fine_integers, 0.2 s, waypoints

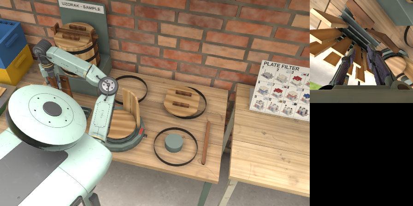R 479 472 257, 1 -1 -100, 87 -48 1, 33. Base. Camera -174 -586 1423, 56 36 -75, 57 -82 3
47935,47166,25696,26994,15903,37,3250,0,0,0

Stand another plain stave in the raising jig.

43916,56539,24696,20201,24063,-44,3252,-37,23,3
